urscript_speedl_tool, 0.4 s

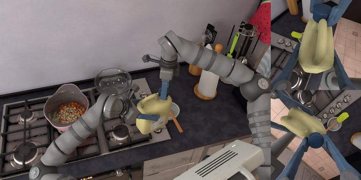R 128 785 716, 0 100 -1, 23 1 97, 43. L 66 867 682, 67 62 41, 51 1 -86, 86. Camera 1122, 0 73 68, 100 0 0

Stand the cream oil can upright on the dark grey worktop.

speedl(in_tool([0.001, -0.001, -0.001, -0.02, 0.00, 0.01]), a=5) # right
rq_move(179) # right
speedl(in_tool([0.000, 0.000, 0.000, 0.00, 0.00, 0.00]), a=5) # left
rq_move(88) # left
